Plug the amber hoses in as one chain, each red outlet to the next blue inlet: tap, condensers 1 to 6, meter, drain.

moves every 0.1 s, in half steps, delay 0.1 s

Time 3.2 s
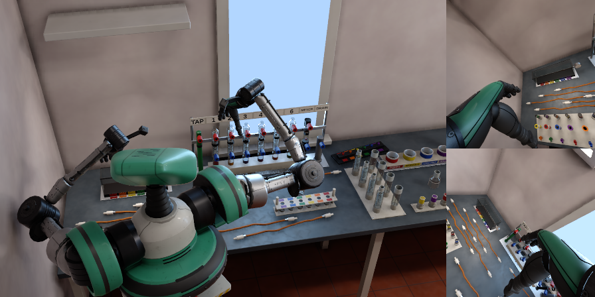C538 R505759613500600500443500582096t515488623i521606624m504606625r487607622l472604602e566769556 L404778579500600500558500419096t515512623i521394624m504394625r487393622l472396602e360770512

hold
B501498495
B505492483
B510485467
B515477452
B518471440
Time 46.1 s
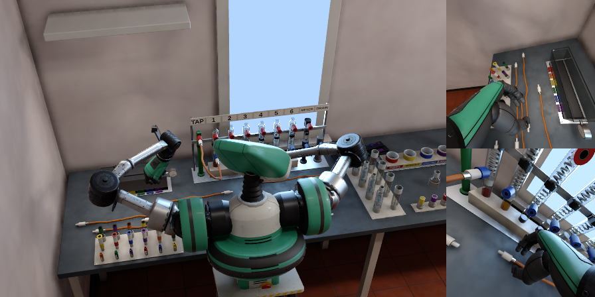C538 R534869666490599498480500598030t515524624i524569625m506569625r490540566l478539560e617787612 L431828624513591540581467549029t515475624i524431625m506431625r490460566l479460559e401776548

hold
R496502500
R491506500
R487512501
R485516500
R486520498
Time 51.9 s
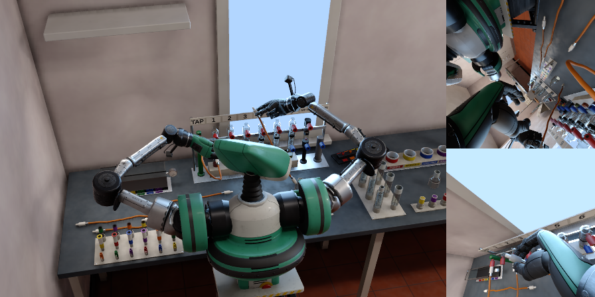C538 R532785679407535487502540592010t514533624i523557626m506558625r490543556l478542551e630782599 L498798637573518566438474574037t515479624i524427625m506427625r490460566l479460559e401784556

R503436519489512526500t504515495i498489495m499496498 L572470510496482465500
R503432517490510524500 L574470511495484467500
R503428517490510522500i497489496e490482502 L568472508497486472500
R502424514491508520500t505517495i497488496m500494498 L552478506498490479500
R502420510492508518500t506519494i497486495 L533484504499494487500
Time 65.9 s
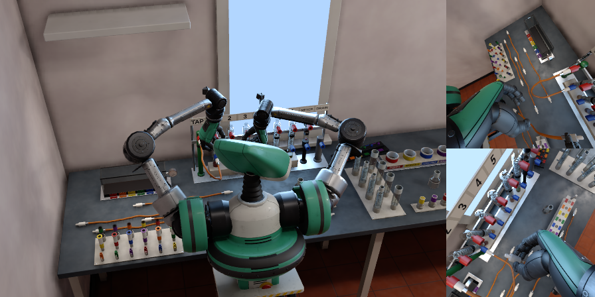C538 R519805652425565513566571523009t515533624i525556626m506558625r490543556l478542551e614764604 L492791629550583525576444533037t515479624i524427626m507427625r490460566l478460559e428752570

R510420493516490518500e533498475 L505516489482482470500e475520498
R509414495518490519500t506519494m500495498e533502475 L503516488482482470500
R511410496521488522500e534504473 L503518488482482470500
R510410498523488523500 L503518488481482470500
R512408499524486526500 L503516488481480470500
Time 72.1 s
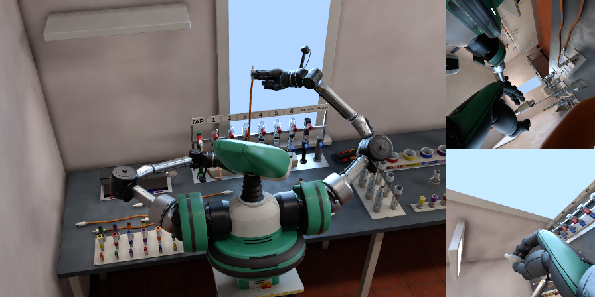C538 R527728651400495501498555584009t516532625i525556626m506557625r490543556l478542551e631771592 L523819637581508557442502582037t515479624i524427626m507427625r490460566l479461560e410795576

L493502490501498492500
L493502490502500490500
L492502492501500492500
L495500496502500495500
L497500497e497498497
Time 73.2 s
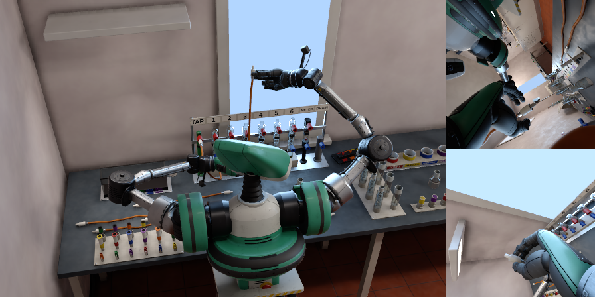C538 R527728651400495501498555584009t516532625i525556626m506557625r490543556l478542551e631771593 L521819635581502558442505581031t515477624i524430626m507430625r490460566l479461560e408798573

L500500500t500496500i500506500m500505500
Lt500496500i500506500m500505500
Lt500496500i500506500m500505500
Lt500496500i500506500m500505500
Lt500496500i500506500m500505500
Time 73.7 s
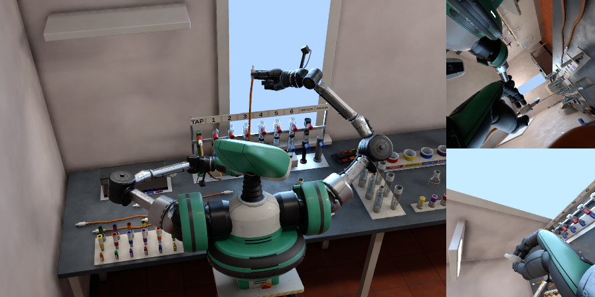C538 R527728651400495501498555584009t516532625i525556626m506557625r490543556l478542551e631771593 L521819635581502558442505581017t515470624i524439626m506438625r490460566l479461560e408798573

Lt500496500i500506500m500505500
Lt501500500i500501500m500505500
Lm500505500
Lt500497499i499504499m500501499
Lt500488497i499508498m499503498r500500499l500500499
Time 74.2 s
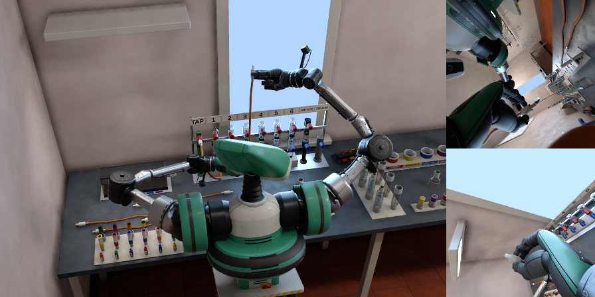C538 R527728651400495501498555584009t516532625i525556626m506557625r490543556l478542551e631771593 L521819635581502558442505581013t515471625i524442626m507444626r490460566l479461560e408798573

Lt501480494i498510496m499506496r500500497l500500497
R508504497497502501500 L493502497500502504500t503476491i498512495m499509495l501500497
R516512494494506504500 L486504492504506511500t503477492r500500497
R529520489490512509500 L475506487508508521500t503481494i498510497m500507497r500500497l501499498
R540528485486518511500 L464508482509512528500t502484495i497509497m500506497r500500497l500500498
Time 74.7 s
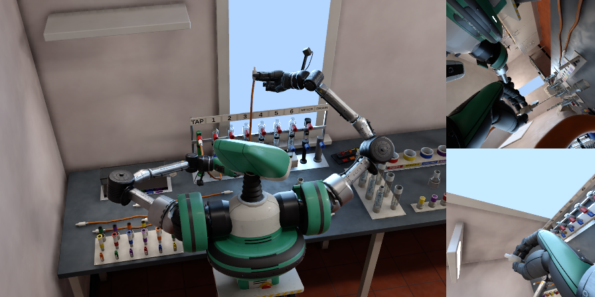C538 R530731650400492505500558582009t516532625i525556626m506557625r490543556l478542551e634773590 L518820634583506555445498583009t514468624i525444626m506444625r490460562l479461556e407794572

R547534482484520511500 L459508480510514533500r500500497l500500498
R547536482483522510500 L458508477511514533500t502483495m499507497r500500497l500500498
R547538483480520511500 L459506480512514536500t503480494i498511496m499508497l500499498
R544540484481520509500 L459506480512514536500t503478492i498512495m500509496r500499498l500499498
R544546484480518506500 L461502480510514537500t503477492i498513495e502454481
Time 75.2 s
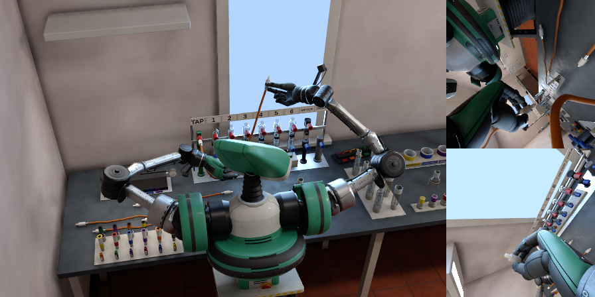C538 R542741646405485526507571571009t516532625i525556626m506557625r490543556l478542551e642782581 L507823628584526547459474588009t514468624i524443626m506444625r491460558l479460553e405784566

R542548484478518506500 L461498480510512537500r499499498l500499499e504452480
R542548484476518505500 L461496480512512538500m499509495l500499499
R540550485474516504500 L462496481512512536500
R535552485473514501500 L463492484512512536500r500498499
R532556486472512499500 L468488484512512536500
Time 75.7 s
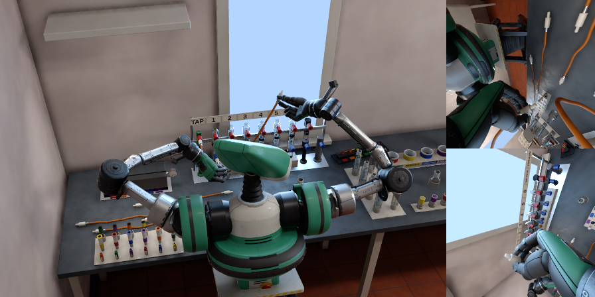C538 R553754643410488543513584552009t515532625i525556626m506557625r490543556l478542551e647791573 L497823623577548543480454587009t515468625i525444626m507445625r490458556l478459551e406773560

R529560489473512497500 L472486485512512536500e506480492
R526564490471510496500 L473484488513512534500e507482494
R522566490469508495500 L474482489513512534500e504486495
R520566489469508495500 L476478490515512535500e506484496
R516572489468506493500 L478480490516514533500e511478496
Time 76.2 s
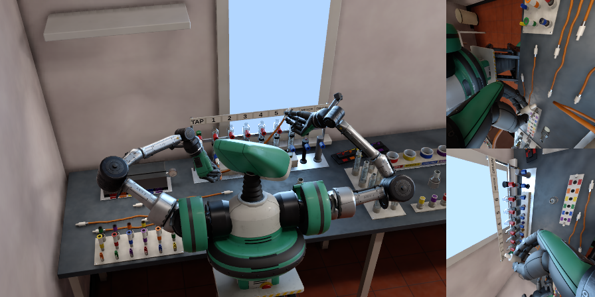C538 R560772641415503552519594527009t516532625i525556626m506557625r490543556l478542551e648796568 L489819619563565542506441581009t515468625i525444626m507445625r490457556l478459551e407769558

R510576491467502490500 L481478494519514532500e510480498
R506578496466500487500 L484474497519516532500e510484502
R502580496466498487500 L487474501519516530500e512482503
R494584499467496485500 L490476502518518530500
R487584501468492484500t505520493m500497499 L493476506518520528500e516480509
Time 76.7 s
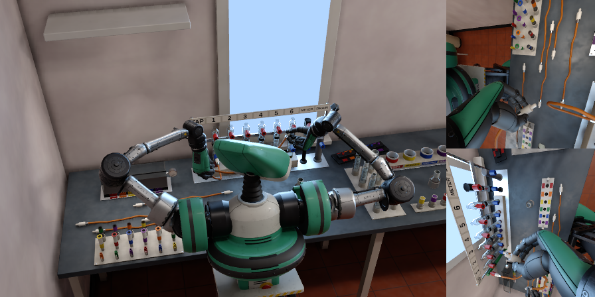C538 R561794639416526548529596498009t516532625i525556626m506557625r490543556l478542551e648797569 L485814619550573546535434567009t515468625i525444626m507445625r490457556l478459551e410763558

R479586502469488482500 L498478510517522525500e511490514
R472586505471486481500 L500478515516524522500e516490518
R464588508474484480500 L505482519514526524500
R456586511477480479500 L509484524512528523500t502483495i497509497m499506498
R446584513482476477500 L511490529509530519500
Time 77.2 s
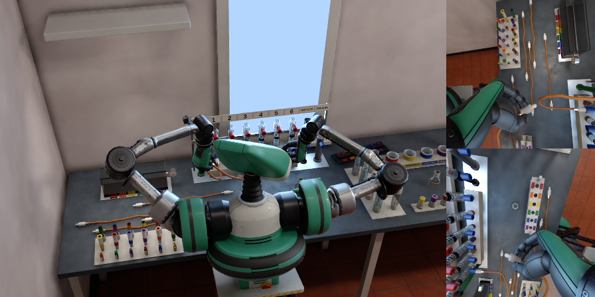C538 R553818640418550527547586480009t516532625i525556626m507557625r490543556l478542551e643791582 L485809623544577546562437547009t515468625i525444626m507444625r490457556l478459551e415759563

R436580516486474476500e445466585 L513494534505530518500m499506497
R427576518491472476500e433464588 L518502539500530515500t503483494
R419570519497472477500 L520508544495530515500
R412564520503472477500 L520516548491530516500
R409556523512472479500 L521526551486528516500e552496551
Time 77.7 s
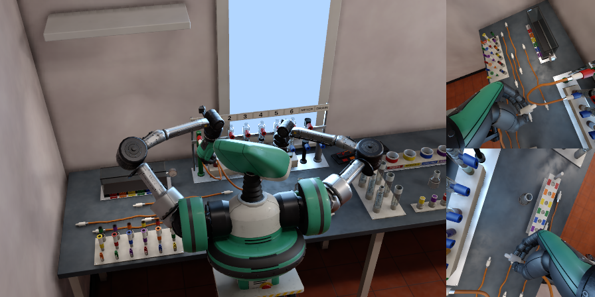C538 R533838645427568503568573489009t516532625i525556626m507557625r490543556l478542551e624784605 L490810633543584533581448527009t514469624i524444626m506444625r490457556l478459551e425757573

R406544524517476481500 L518536554483524514500e558498552
R410534526521478483500 L514540557479520513500t503481494e564504554
R423524536517484486500 L508534560480516511500t504479493i497510496m499508496
R440516546510488491500 L503524567483510508500t504477492i497511495m499510495
R462506556502494495500 L495514572488506503500t505477492
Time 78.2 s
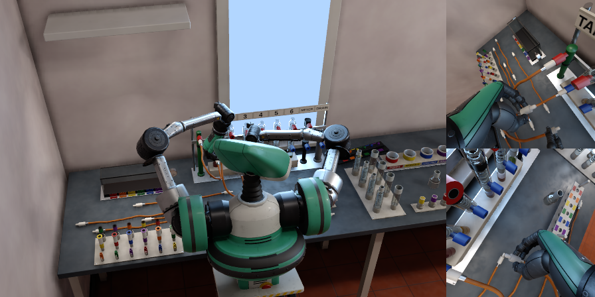C538 R512848653437578499578562511009t515533625i525556626m507558625r490543556l478542551e600781619 L492819648537593510590462520009t513468624i524444626m506444625r490457556l478459551e441760587

R480500559496498498500 L491504570492502499500
R490498548494500499500 L491500555495500498500i498511496
R494498533 L493498536496498498500
L497498516t505480493i498509497m500509496
R500498504500502500500 L498498504t505483495i498508498m500507497
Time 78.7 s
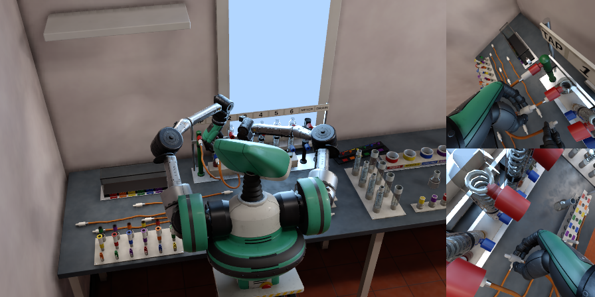C538 R509848664438579496578562510009t515533625i525556626m507558625r490543556l478542551e592784622 L491820661537593504590463522009t514468624i524444626m506444625r490457556l478459551e449765594

R500498500 Li498508497
Lt505482494i498509497m499508496
Lt505479493i497510496m499509495
Lt505481494i497509497m499508496
Lt505480493i498510496m499509496
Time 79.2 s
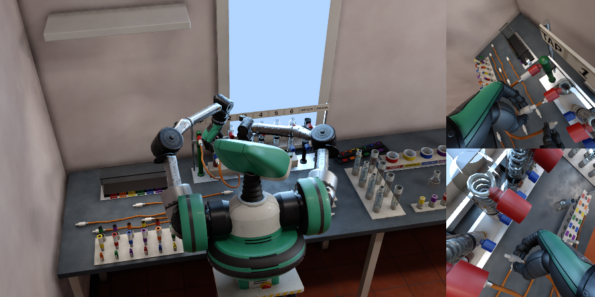C538 R509848664438579496578562509009t515533625i525556626m507558625r490543556l478542551e592784622 L491820661537593505590463522009t514468625i524444626m507444625r490457556l478459551e449765594

Lt505478493
L500498500t505479493i498510496
R498500504498502499500 L499498506496498498500t505481494i497508497m499508496
R497500512496506498500 L497500512494496499500t505483494
R494502519492508499500 L496500520490494498500
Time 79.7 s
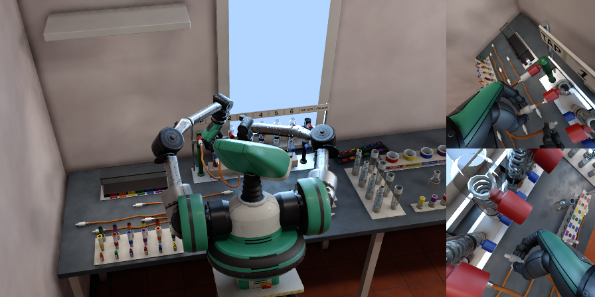C538 R509848665439579496579561507009t515533625i525556626m507558625r490543556l478542551e591784622 L490820662537593504590463524009t514468625i523444626m506444625r490457556l478459551e450766595

R491502525490510498500 L495500526488494497500m500507496
R492502523492508499500 L495500526490494498500
R494500519494506499500 L496500520494496499500
R496498514 L497498512i499508497m499507497
R498498510 L499500508
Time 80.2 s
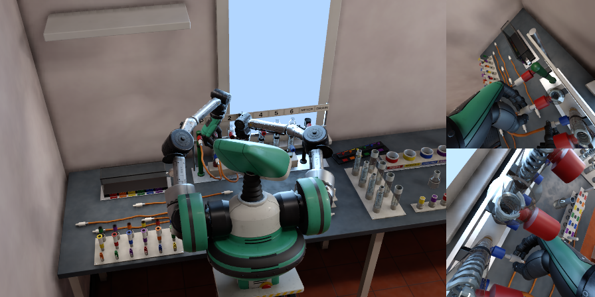C538 R508848671439579494579561498009t515533625i525556626m507558625r490543556l478542551e584786624 L489820667539592498588464530009t515468624i523444626m507444625r490457556l478459551e458771599

R497498507 L499500506
L499498506t504483495
R498498504 Lt504482494i498509497m499508496
R499498502 Lt504483495
Lt505481494
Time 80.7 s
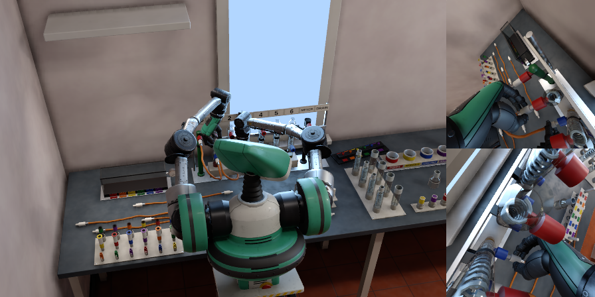C538 R508848672439579494579561498009t515533625i525556626m507558625r490543556l478542551e583786624 L489820668538592498588464530009t514468624i524444626m506444625r490457556l478459551e460772599

L500500500t504483495
Lt505481493
R499500502503502499500t507525490i495480490m499493497 Lt505474490i497513495m500512494
R500498504507504494500t509539479i493472485m499485492r500500501 L499498506498500505500t507463482i496519492m499517491
R499496508509506489500t510547470i494468481m498480488 L500496511495500511500t508457476i495522489m498520488
R496496514508506486500r499500500 L502496516496500514500t509453472i494524487m497523486
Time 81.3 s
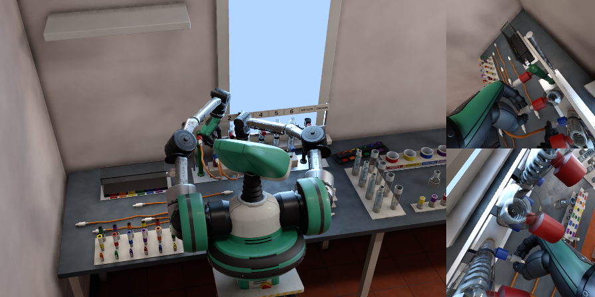C538 R508848672441581497581559499008t515534624i523557626m507557625r490543557l478542551e582785624 L489820668536593497589467530008t514467624i526445626m508444625r490457556l478459551e463773600

R493498516505502489500m497481489 L503498519498500510500t510450467i492527485m496525484
R495500517501502503500i493467480r500500499 L498500519502500496500
R497500521498502519500 L495502517504500480500
R499500522497500527500 L495502517508498473500t512452468
R497500523498500530500 L496502520507498470500
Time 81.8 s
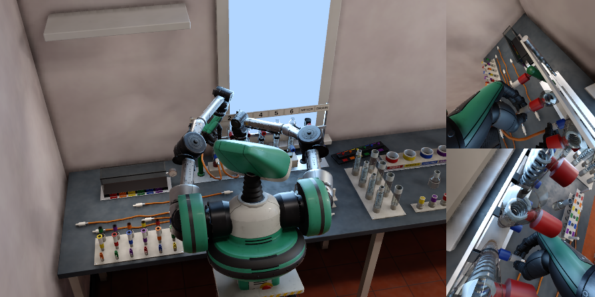C538 R507848673439580498580561497007t515535624i524557626m507558625r490543556l478542551e583787624 L489819670539592496588464530007t513466624i523443626m506444625r490457556l478459551e464775601

R497500523498500530500t508546469i494472485m498477486 L496502520507500470500t510452469m498524485
R495498522497502527500e529510498 L496502520507500475500e455514498
R494496519501502507500 L497500521504500495500
R492494518506500485500 L499498522500498515500
R493494516508500473500t509546469i493467483m499473484 L502498521497500527500
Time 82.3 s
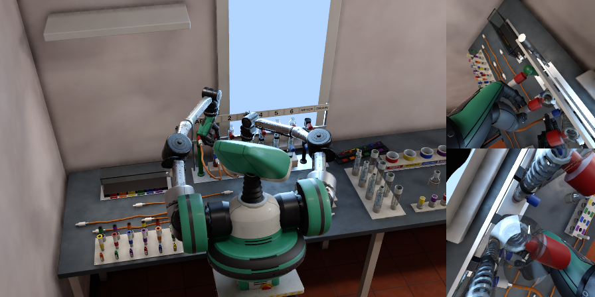C538 R507848674429570497570571496007t514538623i524559627m505560625r490543556l478542551e586788624 L489819671551586498582452529007t512465623i523442626m506443625r490457556l478459551e459777601

R495496517508502473500 L500500520499500528500
R495498517508502477500 L500500520498500523500
R495498517505500483500 L501498518499498517500
R495496515
L499498513503500503500
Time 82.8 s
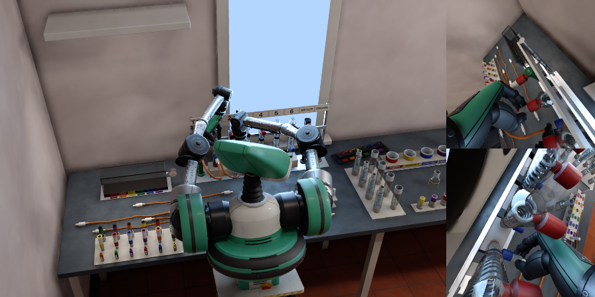C538 R506848675445583499583555498006t513539622i524559627m506561626r490543556l478542551e577785624 L489820672533594495590470531007t512464623i523442626m506442626r490457556l478459551e473779602

R498498514t510545470i492466483m499471483
hold
L496498514503500499500
R499500513501500507500m499470482 L495500515503500493500
R500500511499500513500 L495500515505500485500
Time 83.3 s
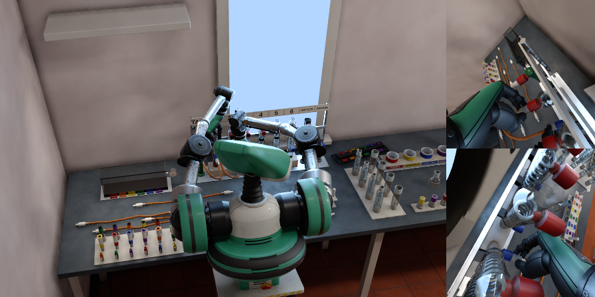C538 R506848675445583499583555498006t513539622i525559627m505561626r490543556l478542551e578786624 L489820672533594495590470531007t512464623i523442626m506442626r490457556l478459551e472779602

R501500507498500514500 L493502516507500475500e444500499
R499502506498500514500 L491502516508500473500e436500496
R499500506 L495500515504500491500
R499500506 L499498517500500515500
R499500506499498502500 L502498516498500523500
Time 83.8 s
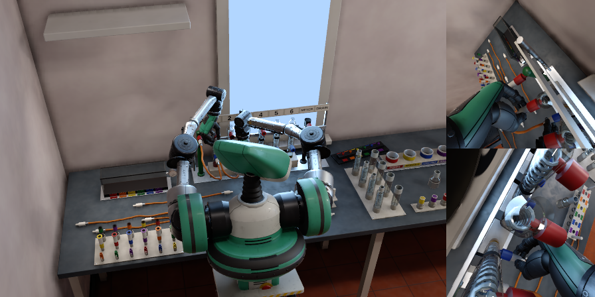C538 R507848675437578498578563497006t514538623i525559627m506560626r490543556l478542551e582787624 L489820672544590496586459530007t512464623i523442626m506442626r490457556l478459551e466779602

L502498516500498520500
L496506514498498514500
L494506513498500514500e568516499
L498498514503500512500e558516497
L500494515e533508499
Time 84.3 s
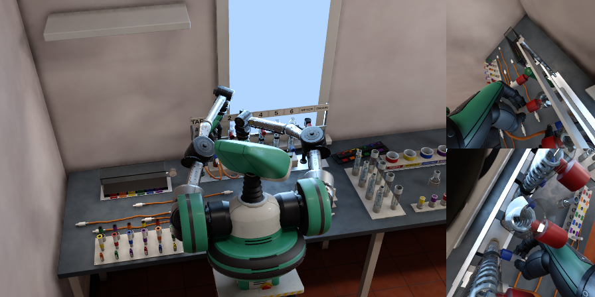C538 R507847675437577497577563497006t514538623i525558627m506560626r490543556l478542551e582787624 L489820672529595493591474532007t511464623i523442626m506441626r490457556l478459551e481783602

hold
L496498514504502502500
hold
hold
R498500504t508545471i491467483m498472483 L496500509502500501500t511457473i495529485e482480496
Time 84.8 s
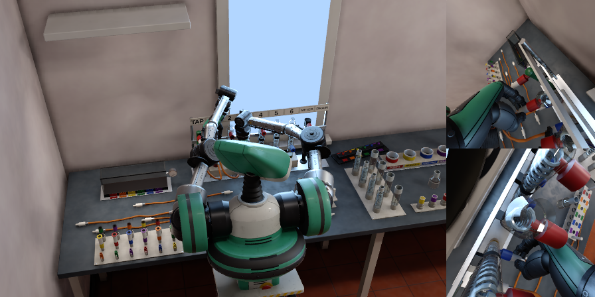C538 R507847675437577498578563497006t514538623i525559627m506560626r490543556l478542551e582787624 L489820672528596494592475532007t511463623i523441627m506441626r490457556l478459551e482783602

R499500502t507539478i492471486m499475486 L497500503t509463479i496526488m499523487e469464497
R500500500t505533484i493474489m499478489 L496500498t508469484i496522490m499519489e467464496
R501496498t505530486i494477490m499480490e503492497 L499500497501500498500t507472487i497520492m499518491e473474497
R499498497t505528488i494478491m500482491 Lt506474489i494518493m498516492e487494499
Rt505523490i495479492m503483491 L501502503t504475490i491515494m497514493
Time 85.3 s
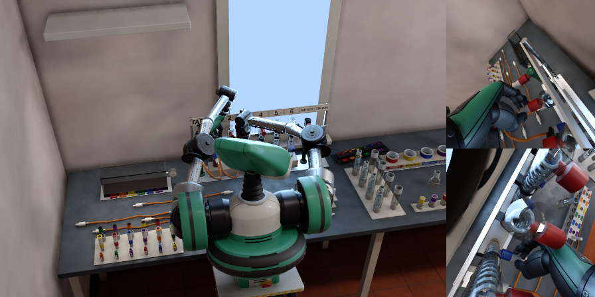C538 R507847675436577499577564497006t513538623i523558627m501559627r490543556l478542551e583786624 L489820671528596494591475532008t513466624i528444626m507442626r490457556l478459551e476777601

Rt505520493i501482494m504487494 L504498502t505475491i495513495m499512494
Rt504515495i503485495m502490495r500500501l500500501 Lt505477491
Rt502509498i500488497m500493497r500499502l501499502 Lt505478491m498512494
R496502500t501507498i498490497m499494497 Lt503483494i498510496m498509496
Rt500503499i499496498m499498498r500498502 Lt501494499i499504499m500503499
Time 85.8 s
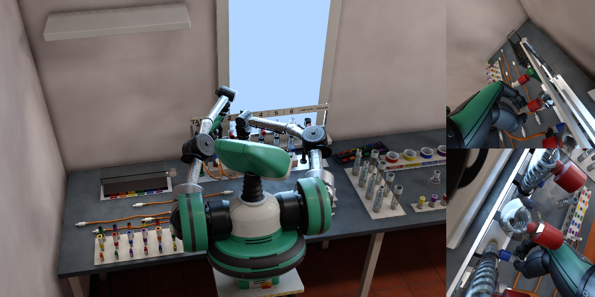C538 R508847674437577498578563497006t515536624i525556627m507558626r490542558l479541552e584786624 L489820671528596494592475532008t513466624i524442627m506442626r490457556l478459551e476777601

Rt500495500i500505499m500506499r500499505l500499502 Lt500501500i500499500m501500500
Rt500490500i500513499m500511499r500499504l500499506 Lt500501500m501499500
Rt500489500i500512498m500510500l500499505 Lt500501500i499498500m501498500
Ri499509498m500507500r500500502l500499504 Lt500502500i499498500m500498500
Rt500497500i499502499m500502500r500500502l500500502 Lt501505499i499494499m500495499r500501501l500501501
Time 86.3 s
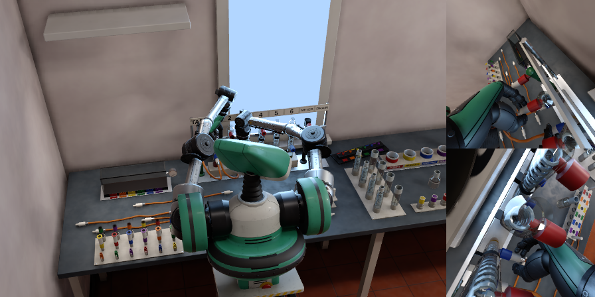C538 R507847674437577498577563497027t515526624i525568625m506568625r490541563l479539558e583786624 L489820671528596494592475532013t513468624i524440627m508439626r490457556l478459551e476777601

Rr500500502 Lt502509500i500490499m499490499r500501502l501502503
Ri500499501r500500502 Lt502506500i500492499m499492499r500502506l501502505
Li500496500m499496500r500501504
hold
Lm500501500r500500502l500500502
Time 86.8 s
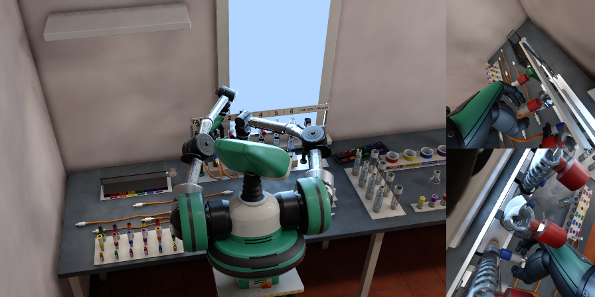C538 R507848674437577498577563497030t515524624i524569626m506569625r490541566l478539560e583786624 L489820671528596494592475532030t515476624i524430626m506431625r490459562l479461556e476777601

L500498500
R503496499 L499494497r500500502l500500502
R505494498e504498500 L498490495r500500502l500500502e487498501
R510488493 L496482489r500500502e474490499
R515484487 L496476485r500500502
R521476481 L495466476
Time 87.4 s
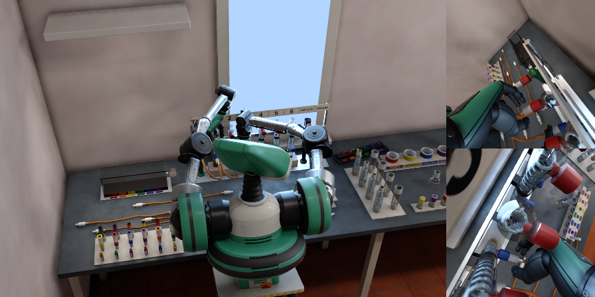C538 R509846673437577498577563497030t515524624i524569626m506569625r490541566l478539560e586785623 L488817670528596494592475532030t515476624i524431626m506431625r490459565l478461559e472774601

R529470478501500498500 L495462467502496501500r500501501
R541468472502502496500 L498468455507492503500e443442471
R552466471502504495500 L499478443512486503500e436436463
R568466471506506492500 L502490431516478503500
R580468472507510488500 L508502423520472504500
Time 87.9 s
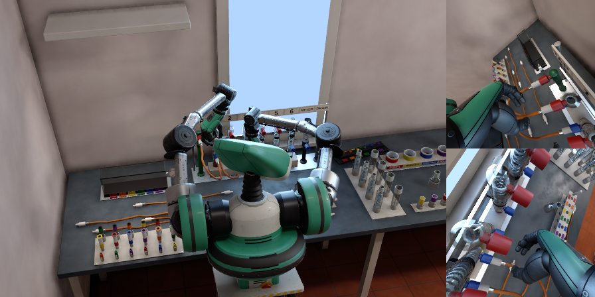C538 R521838666440580502580560497030t515524624i524569626m506569625r490541566l478539560e599780619 L488810658526596505588474539030t515476624i524431626m506431625r490460566l478461559e456760593

R588468473509512484500 L510508419522470505500
R595470474510514483500e565474461 L510512419519468506500
R597470473510514483500 L503518423515468505500
R597470473511514481500 L498526429510466502500
R595470474512516479500 L491536437502464501500
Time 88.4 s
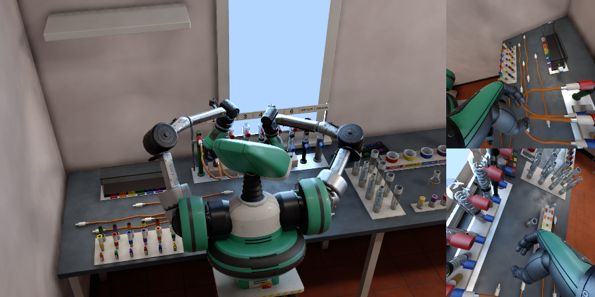C538 R546830659453587516587549492030t515524624i524569626m506569625r490541566l478539560e617775609 L489814638517595527575470558030t515476624i524431626m506431625r490460566l478461559e443752582

R595470474512516479500 L484544443496462500500
R596470475511514481500 L480550447492462499500
R596472475510514483500 L479552449490462498500
R588474478508512486500 L477552448488462497500
R574478480507508490500 L476552450490462498500
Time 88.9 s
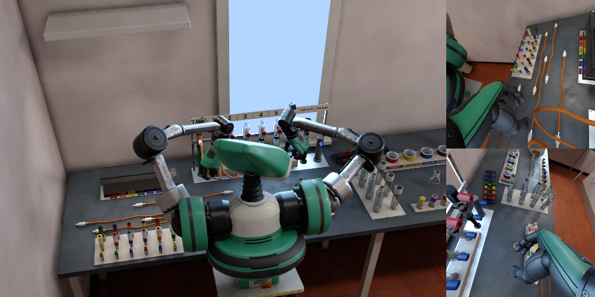C538 R571823653469590530592536485030t515524624i524569626m506569625r490541566l478539560e631777596 L483827624508596526550474582030t515476624i524431626m506431625r490460566l478461559e435754579

R554484487503506493500e527506468 L476554450491462496500
R534490491502504495500 L476554450490462498500
R515494496 L475552447490462498500e451538492
L476552450490462498500e448544490
L476552455489462495500e447546486
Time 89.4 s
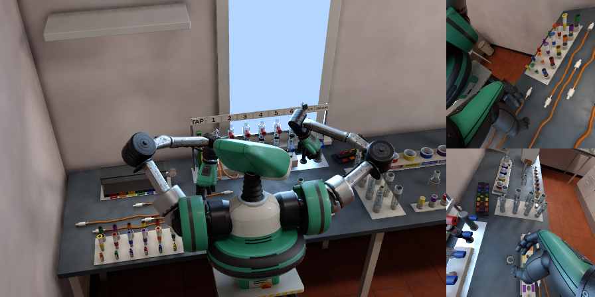C538 R579821651473591533593533483030t515524624i524569626m506569625r490541566l478539560e635779591 L477842611503598519518480596030t515476624i524431626m506431625r490460566l478461559e424762577

R500500500 L478548462488464497500e453550488
L480538480487464499500e465548495
L483526503485466500500e480544506
L486514527483470499500e495538517
L489506539483476499500e507530525
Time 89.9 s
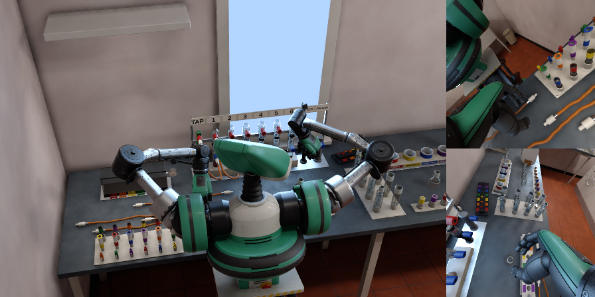C538 R579820651474591533593533483030t515524624i524569626m506569625r490541566l478539560e635779591 L472851608500600507487493599030t515476624i524431626m506431625r490460566l478461559e417773577

L493502536487484499500
L496500524493490501500
L498500510497496501500
hold
hold
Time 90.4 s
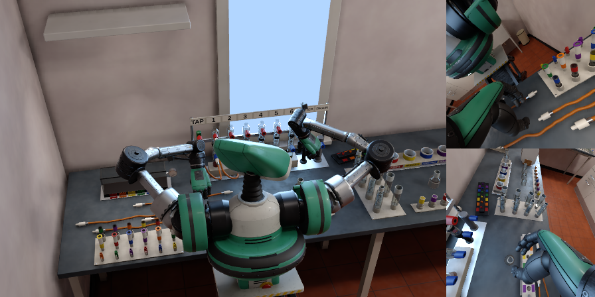C538 R579821651474591533593533483030t515524624i524569626m506569625r490541566l478539560e635779591 L470851613500600500478500598030t515476624i524431626m506431625r490460566l478461559e419776580

L500498500500500500500
B499500500
B490501500
B475502500
B461502499
B455503499
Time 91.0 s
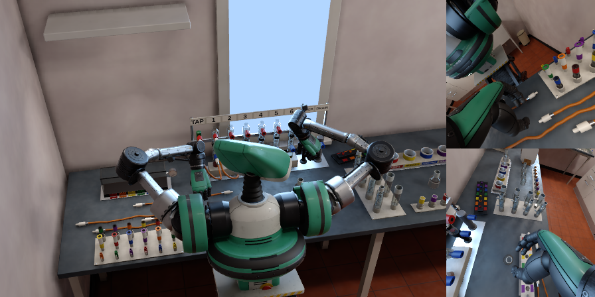C538 R580822646474591532593533483030t515524624i524569626m506569625r490541566l478539560e636779582 L471852608500600499478501598030t515476624i524431626m506431625r490460566l478461559e420776572

B460503500
B474502500
L498506510
hold
hold
